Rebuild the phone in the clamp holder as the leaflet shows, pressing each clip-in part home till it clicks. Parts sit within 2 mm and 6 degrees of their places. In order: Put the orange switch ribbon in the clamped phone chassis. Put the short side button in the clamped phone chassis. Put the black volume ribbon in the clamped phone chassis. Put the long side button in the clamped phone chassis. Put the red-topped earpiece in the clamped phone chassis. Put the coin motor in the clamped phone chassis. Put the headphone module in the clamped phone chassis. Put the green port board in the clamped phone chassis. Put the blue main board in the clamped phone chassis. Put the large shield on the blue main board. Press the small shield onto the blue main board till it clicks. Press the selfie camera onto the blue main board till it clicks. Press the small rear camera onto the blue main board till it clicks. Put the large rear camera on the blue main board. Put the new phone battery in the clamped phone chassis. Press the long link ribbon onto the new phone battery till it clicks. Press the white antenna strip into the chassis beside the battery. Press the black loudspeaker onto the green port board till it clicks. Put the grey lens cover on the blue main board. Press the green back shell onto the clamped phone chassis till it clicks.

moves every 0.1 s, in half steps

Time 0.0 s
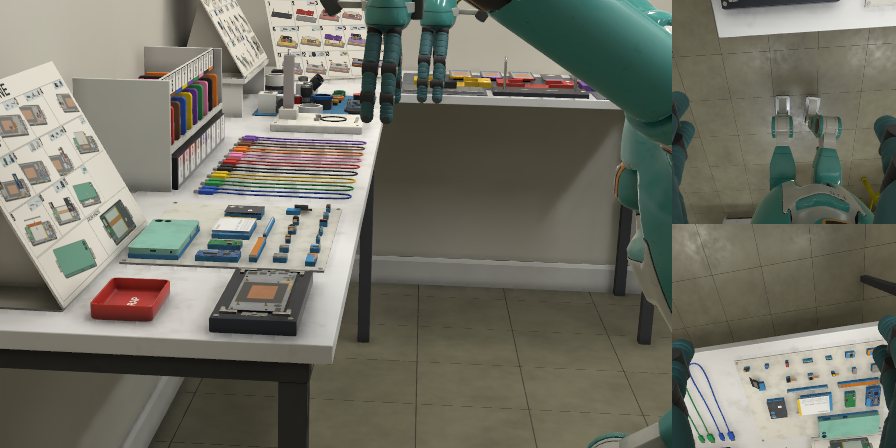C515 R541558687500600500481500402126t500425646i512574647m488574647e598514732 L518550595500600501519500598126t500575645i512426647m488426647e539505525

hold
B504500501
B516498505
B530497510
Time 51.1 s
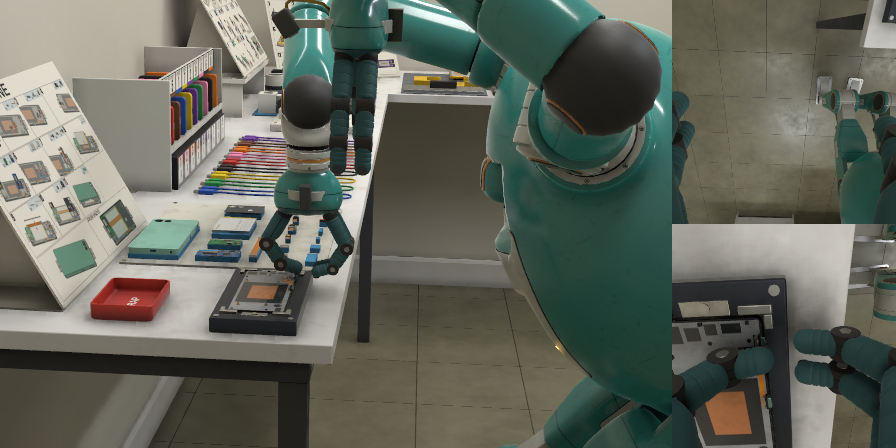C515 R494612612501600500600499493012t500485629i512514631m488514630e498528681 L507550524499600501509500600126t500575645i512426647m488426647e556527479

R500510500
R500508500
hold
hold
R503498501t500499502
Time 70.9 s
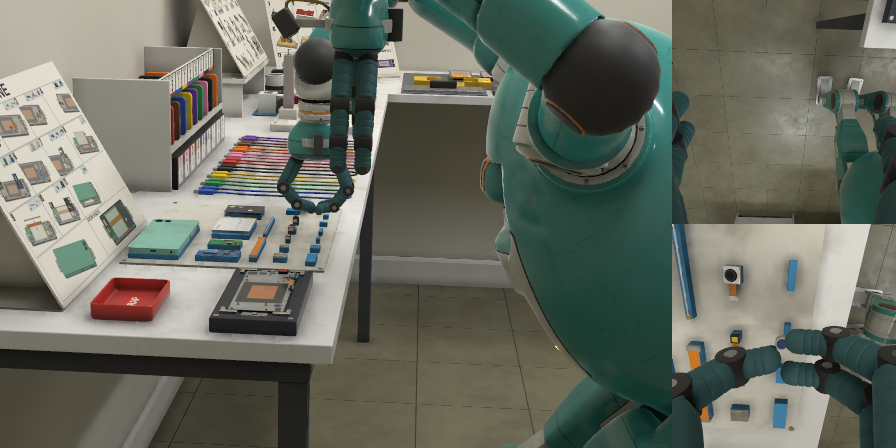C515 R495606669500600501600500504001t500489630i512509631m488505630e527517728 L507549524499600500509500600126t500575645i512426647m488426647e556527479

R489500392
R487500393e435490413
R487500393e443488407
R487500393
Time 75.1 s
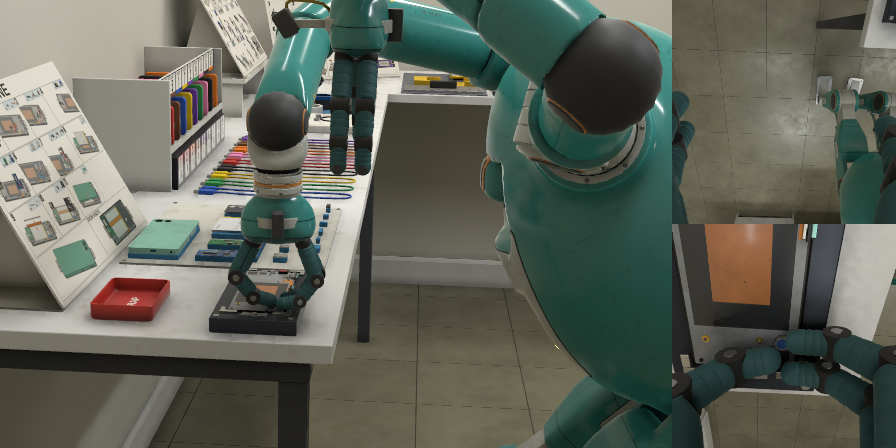C515 R485613582502600500600498504001t500489630i512509631m488505630e500529649 L507550524499600501509500600126t500575645i512426647m488426647e556526479

Rt500496500i500505500m500506500
Rt500495500i500505500m500509500
hold
Rt500498500m500505501
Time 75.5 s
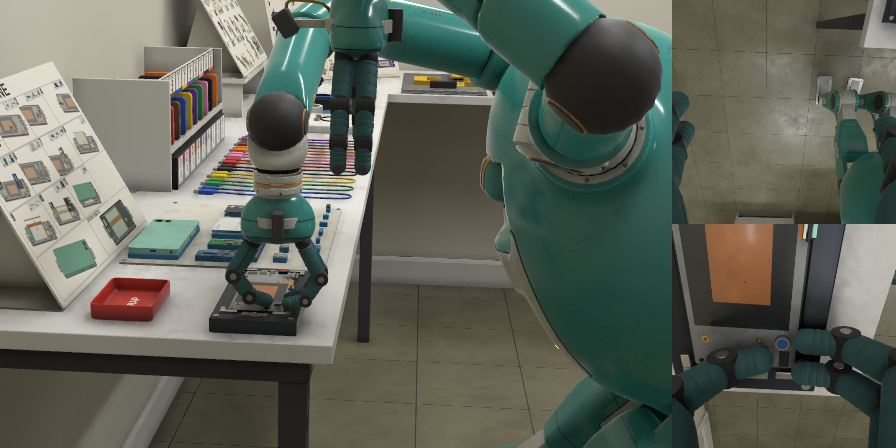C515 R485613582502600500600498504013t500484630i512515631m488513630e500529649 L507549524499600501509500600126t500575645i512426647m488426647e556526479

hold
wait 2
R500498500
R500494500
R500490500
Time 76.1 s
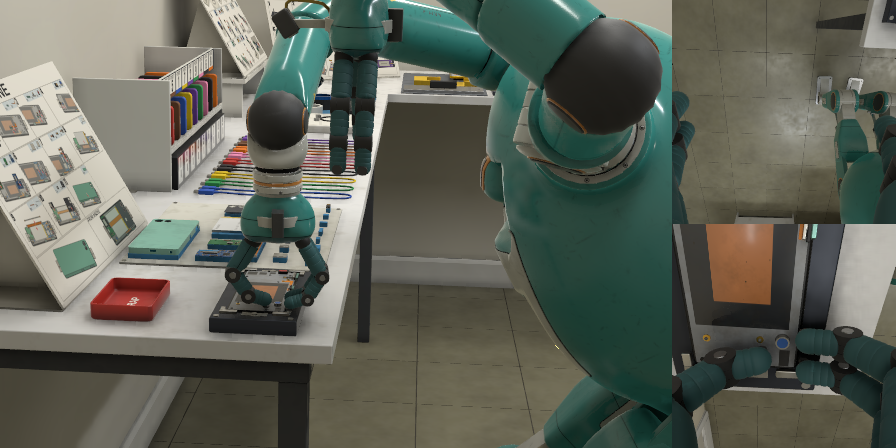C515 R485613582502600499600498504015t500483630i512515631m488515631e500529649 L507550524499600501509500600126t500575645i512426647m488426647e556526479

R500486504
R501480513
R503476530500502500500
R503474549500504500500
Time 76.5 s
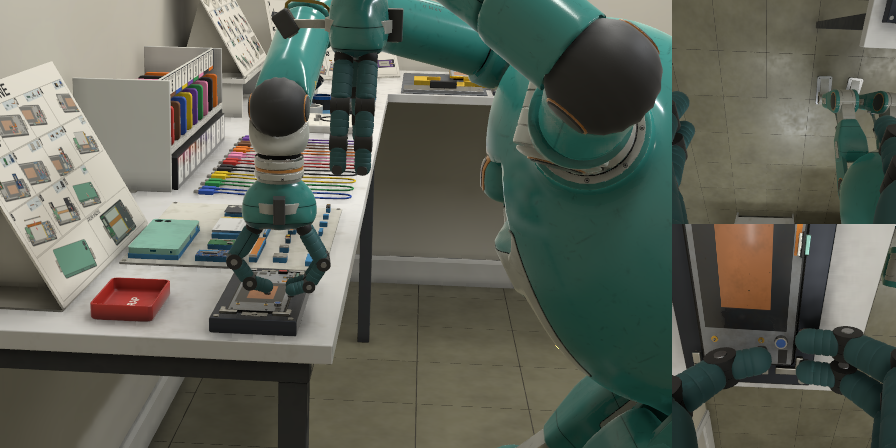C515 R486608585502600499600498504015t500483630i512515631m488515631e500525653 L507550524499600501509499600126t500575645i512426647m488426647e556526479

R505482573500506500500
R508492593500508500500
R509498604500510500500e505468590
R510500606502510499500
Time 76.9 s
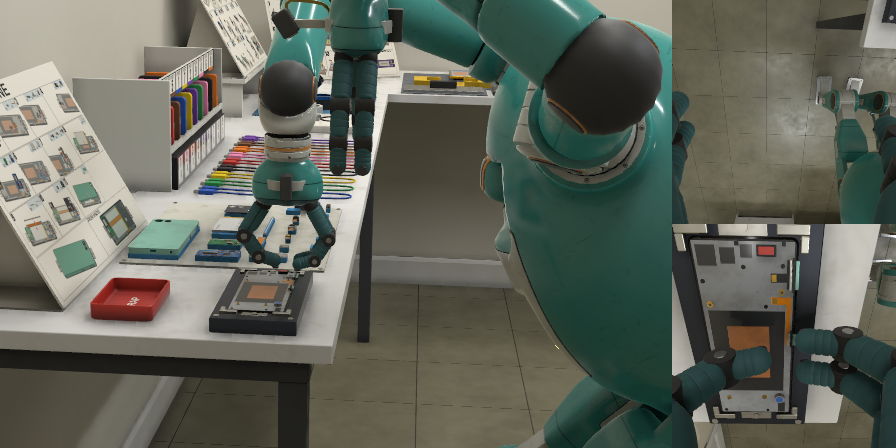C515 R487606604501600499600499498015t500483630i512515631m488515631e500519671 L507550524499600501509499600126t500575645i512426647m488426647e556527479

R510500606502508499500
R510500606502508499500
R511500608502510499500
R511500608502510499500
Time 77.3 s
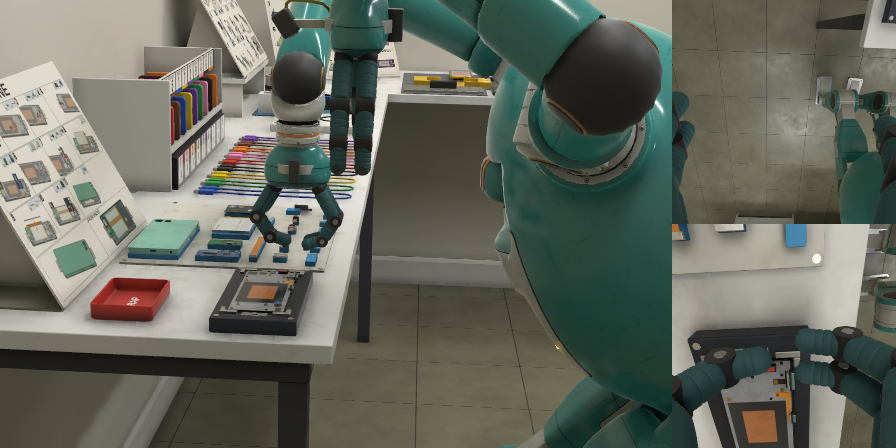C515 R490606627501600499600499491015t500483630i512515631m488515631e505515692 L507550524499600501509499600126t500575645i512426647m488426647e556527479

R510500606500510500500
R510500606500508500500e546496593
R510500606502508499500e552496586
R510500606502510499500e558502586
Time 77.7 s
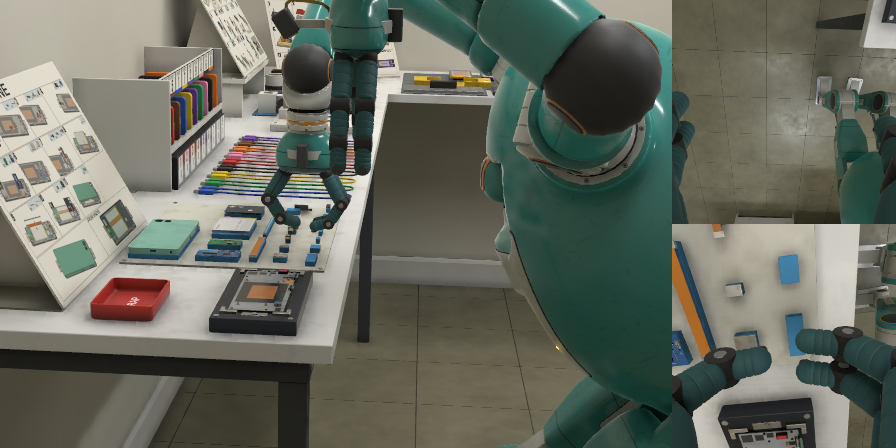C515 R492606650500600499599500484015t500483630i512515631m488515631e515514713 L507550524499600501509499600126t500575645i512426647m488426647e556527479

R511500608502510499500e564508585
R511500608502508499500
R511500608502508499500
R510500606502510499500
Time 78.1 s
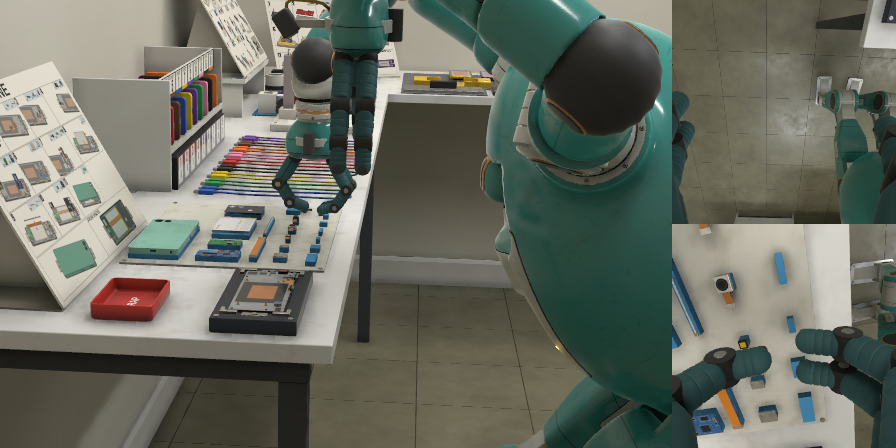C515 R495606671500600499598500478015t500483630i512515631m488515631e531518732 L507549524499600501509499600126t500575645i512426647m488426647e556527479

R510500606502510499500
R510500606500508500500
R510504606501508502500
R512510605501510502500
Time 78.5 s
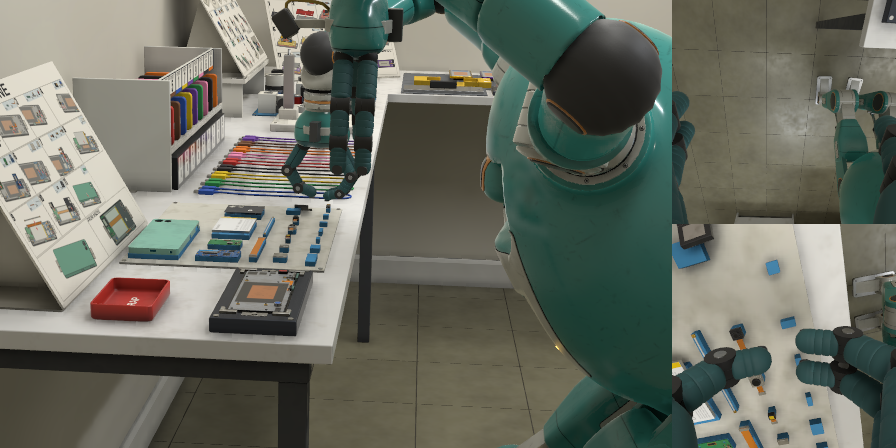C515 R497606697500600499596500471015t500483630i512515631m488515631e549524745 L507550524499600501509499600126t500575645i512426647m488426647e556527479

R511516594502508499500
R508520578502506499500
R505522557502506499500
R504520536
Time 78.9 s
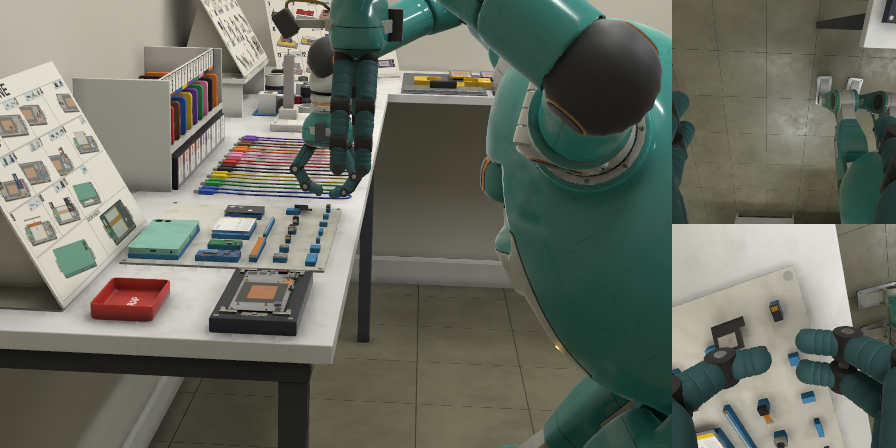C515 R499611715500600500594500465015t500483630i512515631m488515631e561529749 L507549524499600501509499600126t500575645i512426647m488426647e556527479

R502516519
R499512507
hold
hold
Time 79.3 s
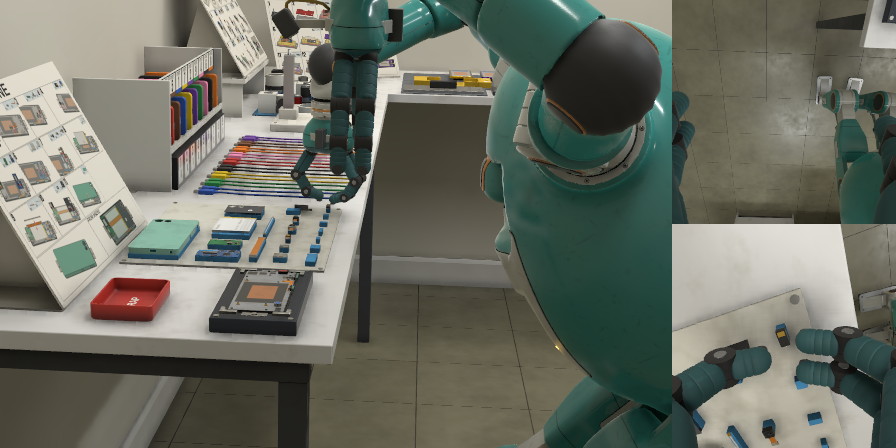C515 R499613717500600500594500465015t500483630i512515631m488515631e561529749 L507550524499600501509500600126t500575645i512426647m488426647e556527479

hold
R500504500
R500508500
R500510500
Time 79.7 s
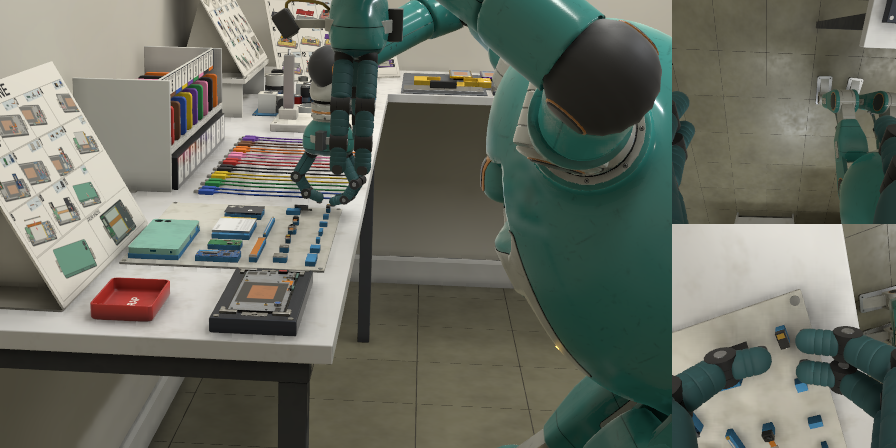C515 R499614717500600500594500465015t500483630i512515631m488515631e561529749 L507550524499600501509500600126t500575645i512426647m488426647e556527479

R499508498
R500508500
R500506500
R500504500
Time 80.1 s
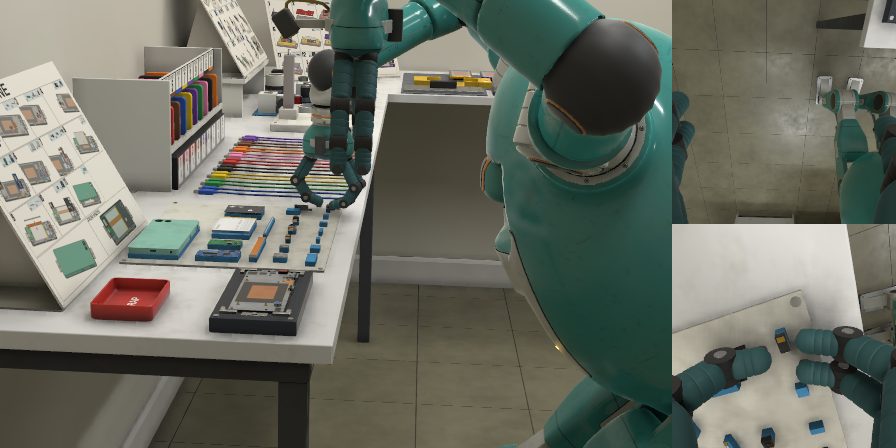C515 R499616717500600500594500465015t500483630i512515631m488515631e560530749 L507550524499600501509500600126t500575645i512426647m488426647e556527479

hold
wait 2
Rt500506500i500494500m500495500
hold
Rt500506500m500495500
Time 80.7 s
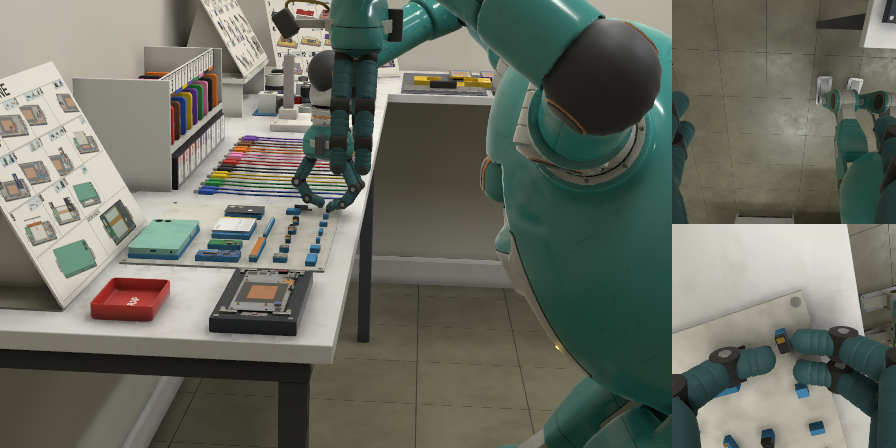C515 R499616717500600500594500465007t500487630i512512631m488512631e560530749 L507550524499600501509500600126t500575645i512426647m488426647e556527479

Rt500504500i500494500m500495500
Rt500503500i500494500m500495500
Rt500503500m500495500
Rt500500498i500498498m500499499
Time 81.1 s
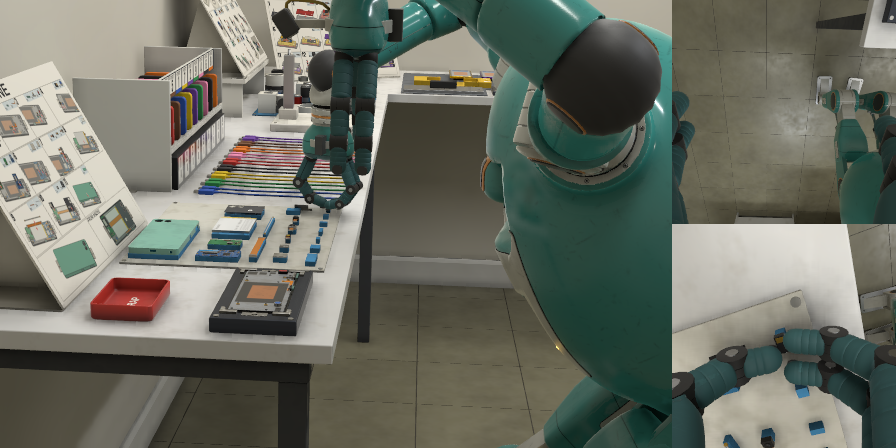C515 R499616717500600500594500465000t500490631i512508632m488507631e560530749 L507550524499600501509500600126t500575645i512426647m488426647e556527479

Rt500501498
hold
Rt500503499i500497499m500499500
hold
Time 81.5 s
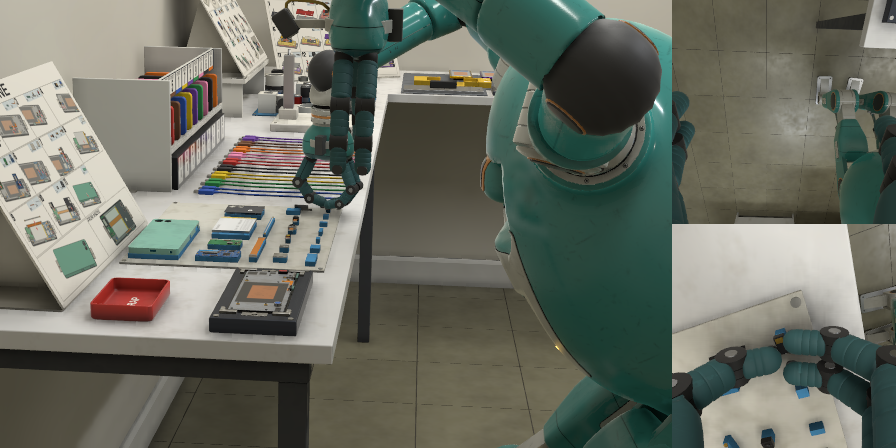C515 R499616717500600500594500465000t500490629i512508631m488507630e560530749 L507550524499600501509500600126t500575645i512426647m488426647e556527479

R500498500
R500492500
R498486496
R499480487
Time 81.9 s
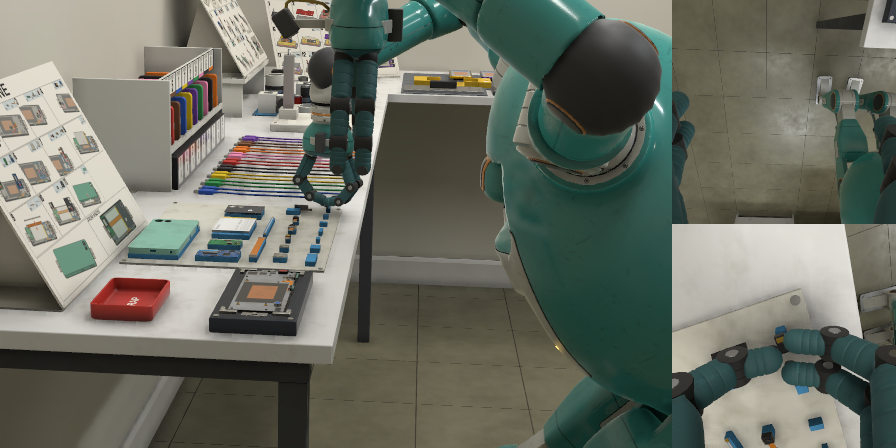C515 R499614717500600500594500465000t500490630i512508632m488505630e560529749 L507549524499600501509500600126t500575645i512426647m488426647e556527479

R497474470
R496468453
R494470435
R491476414e445474477
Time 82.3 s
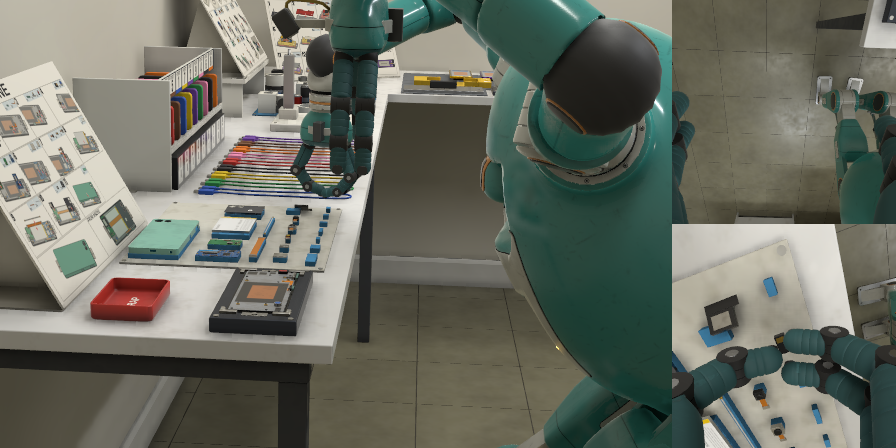C515 R498608707500600500594500465000t500490630i512508632m488505630e556527748 L507549524499600500509500600126t500575645i512426647m488426647e556527479

R490486403
R488494399
R490500399
R491500400e422474446
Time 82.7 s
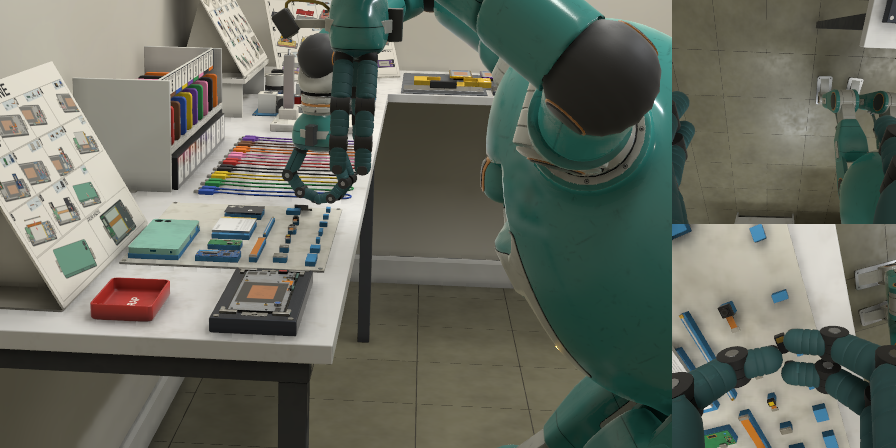C515 R496606688500600501594500465000t500490630i512508632m488505630e539522739 L507549524499600500509500600126t500575645i512426647m488426647e556527479

R491500400
R490500399
R491500400i500496498
R491500400e435484422
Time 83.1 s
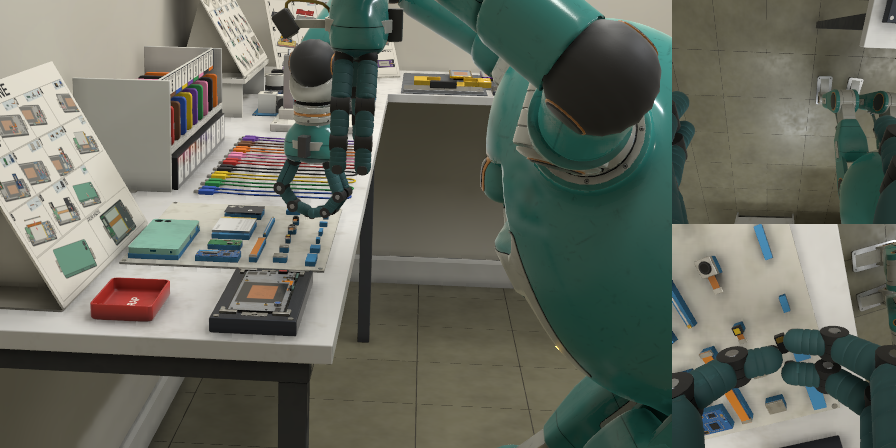C515 R494606666500600501594500465000t500490630i512508632m488505630e522518725 L507549524499600500509500600126t500575645i512426647m488426647e556527479

R490500399
R490498399
R491500400
R491500400
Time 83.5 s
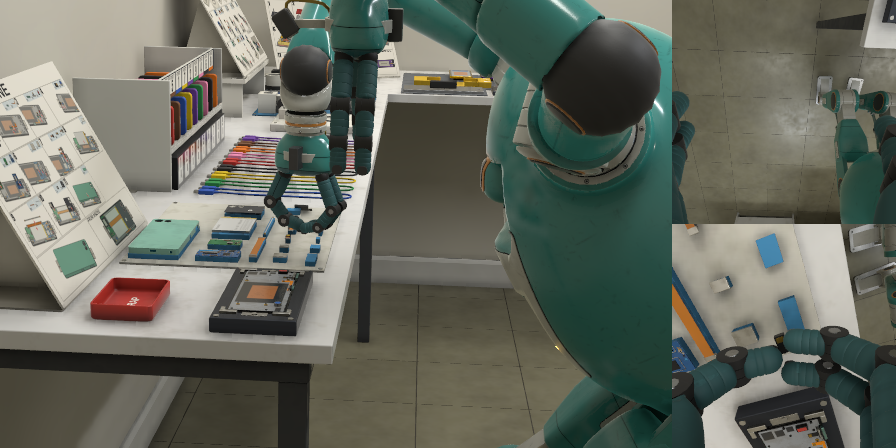C515 R492606641501600501594499465000t500490630i512508632m488505630e509516705 L507550524499600500509500600126t500575645i512426647m488426647e556527479

R489500401e463502411
R488500399e469502406
R490500399e475506408
R491500400497500499500e481512412
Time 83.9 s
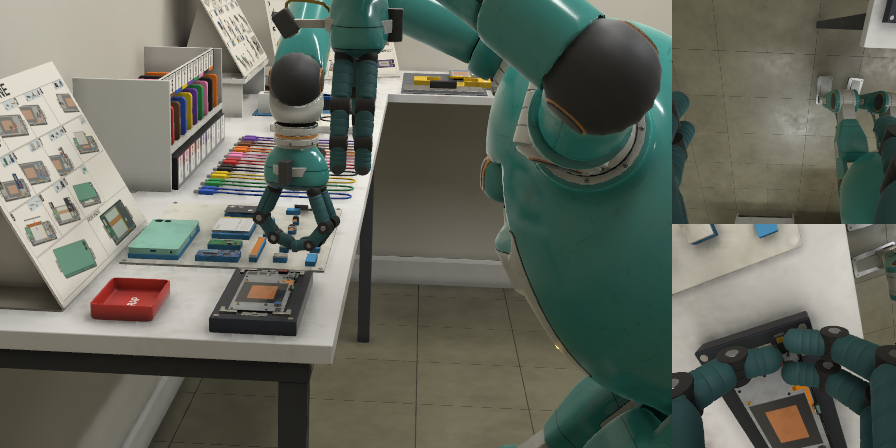C515 R489606622501600500594499465000t500490630i512508632m488505630e502517685 L507550524499600500509500600126t500575645i512426647m488426647e556526479

R491500400
R491498400
R490498399
R490500399
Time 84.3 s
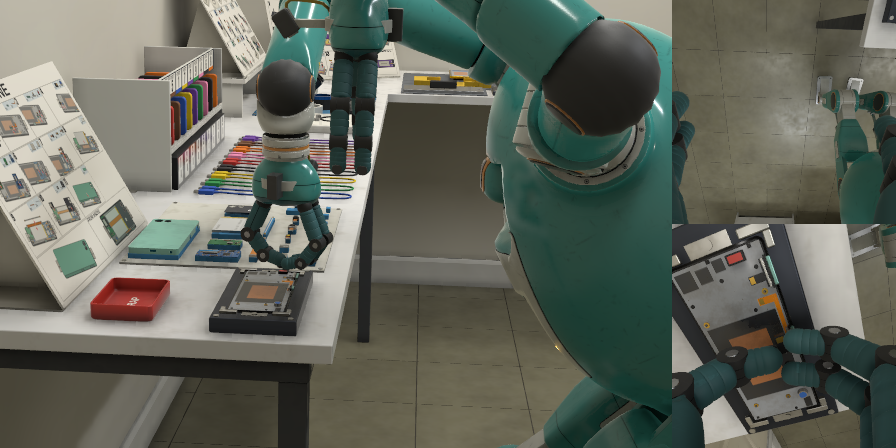C515 R487606597502600500594498465000t500490630i512508632m488505630e500521665 L507549524499600500509500600126t500575645i512426647m488426647e555527479

R492504409
R494510426
R495514447
R497516466
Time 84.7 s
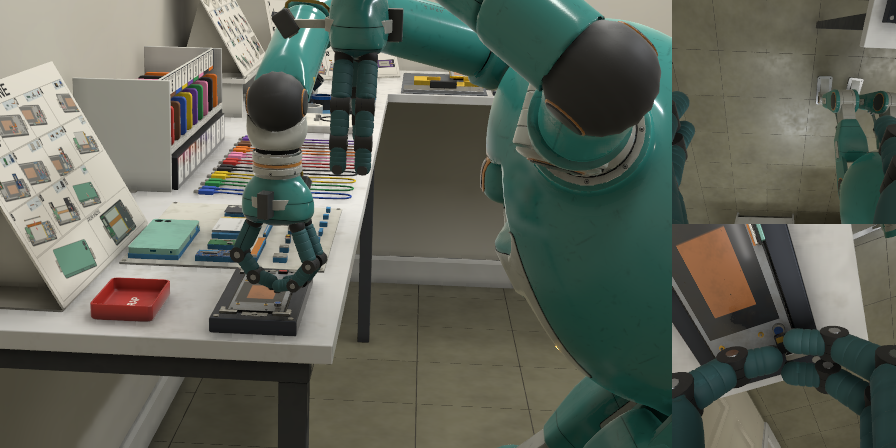C515 R485608581502600500594498465000t500490630i512508632m488505630e501527649 L507550524499600500509500600126t500575645i512426647m488426647e555527479

R498514481
R499512494
hold
Ri500495497
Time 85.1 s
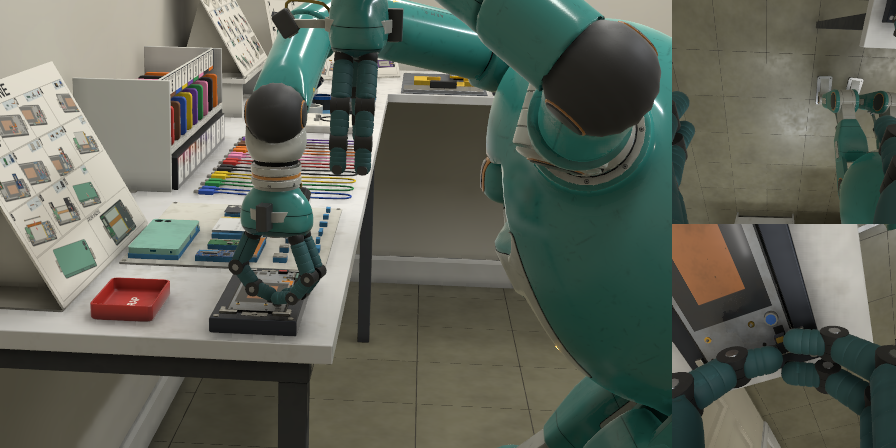C515 R485610578502600499594498465000t500490630i512508632m488505630e501529647 L507550524499600500509500600126t500575645i512426647m488426647e556527479

R498500501
hold
hold
R500502500
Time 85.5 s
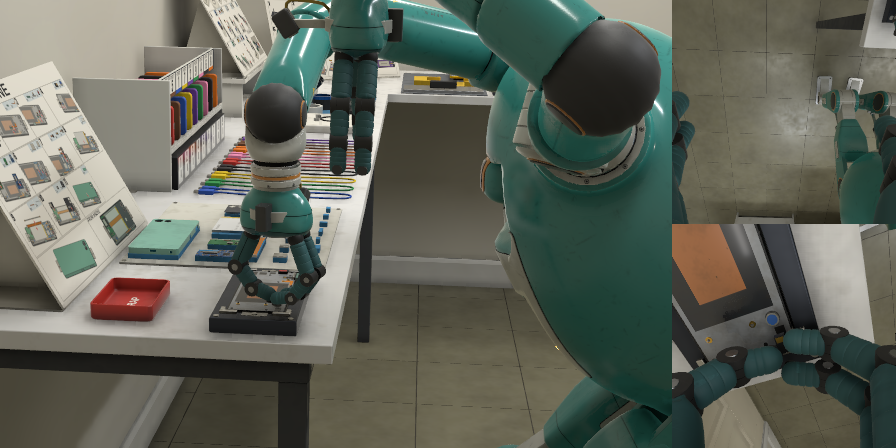C515 R485610578502600499594498465000t500490630i512508632m488505630e501529647 L507550524499600501509500600126t500575645i512426647m488426647e556527479

R500506500500502500500
R498508501
R498506501
R500506500
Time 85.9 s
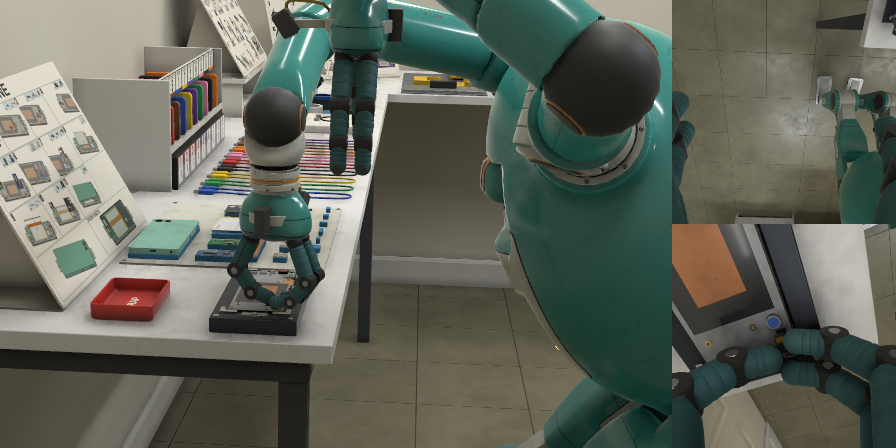C515 R485611578502600499593498464000t500490630i512508632m488505630e501530647 L507550524499600501509500600126t500575645i512426647m488426647e556527479

R500506500
R500506500
R500506500
R500508500
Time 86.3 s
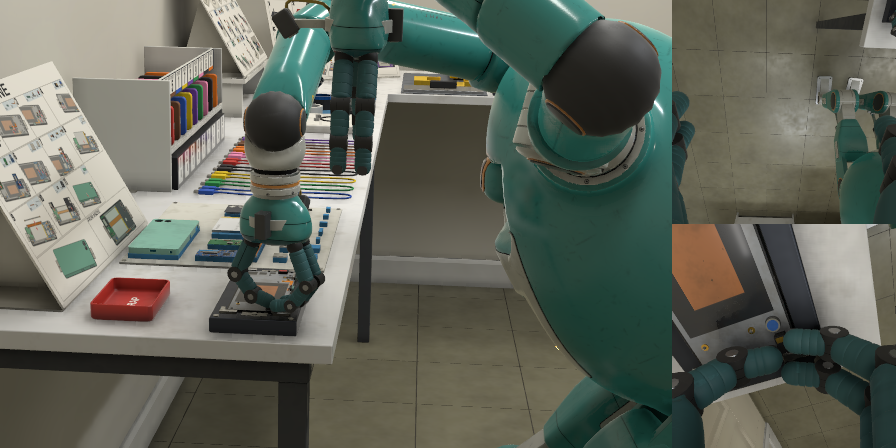C515 R485613578502600499593498464000t500490630i512508632m488505630e501531647 L507549524499600501509500600126t500575645i512426647m488426647e556527479

hold
R500506500
R499504498
R499502498
R499500498
hold
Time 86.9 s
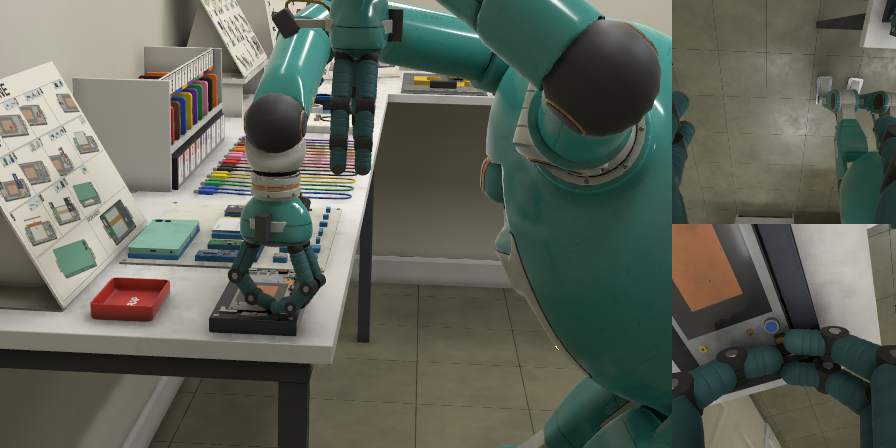C515 R485613578502600500593498464000t500490630i512508631m488505630e501531646 L507550524499600500509500600126t500575645i512426647m488426647e556527479

hold
R499498498t500501500i500498499
Rt500500499i500499500
Rt500498500i500502500m500502500
Rt500497500i500503500m500503500
Rt500495500i500505500m500505500
Rt500490500i500511500m500512501
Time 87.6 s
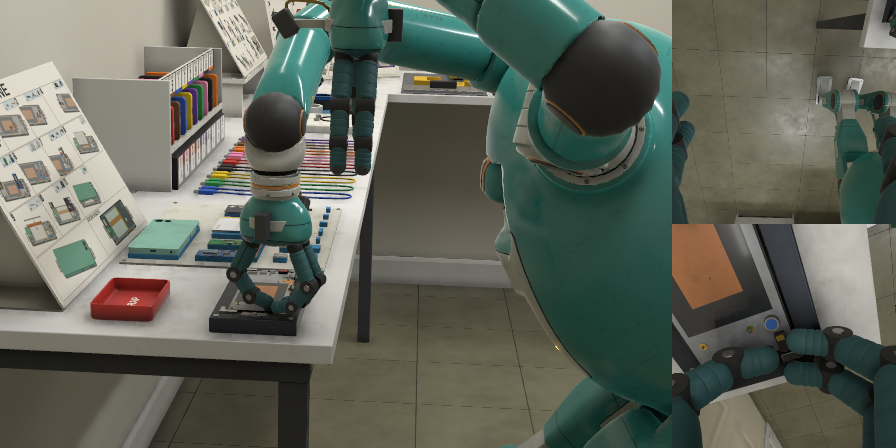C515 R485613578502600499593498464005t500487630i512511631m488508630e501531646 L507550524499600501509500600126t500575645i512426647m488426647e556527479

R501500502t500490499i500511499m500513500
Rt500493500
hold
hold
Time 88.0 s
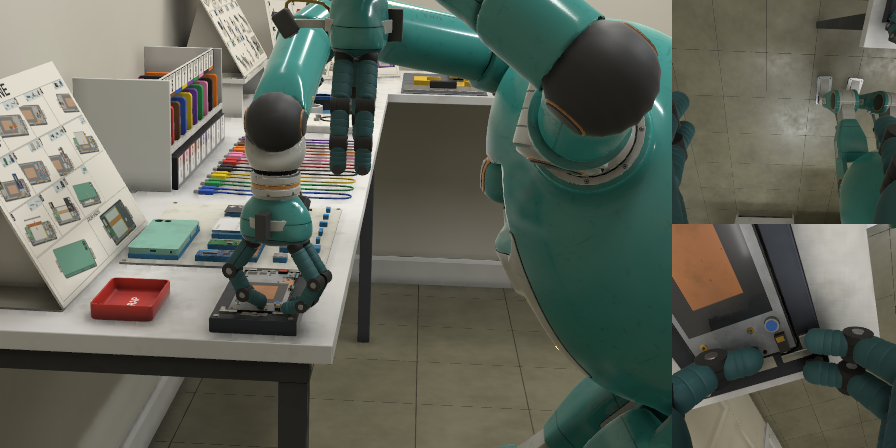C515 R485613578502600499593498464026t500478630i512521631m488521630e501531647 L507549524499600501509500600126t500575645i512426647m488426647e556527479

hold
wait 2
R500498500
R500496500
R500490500
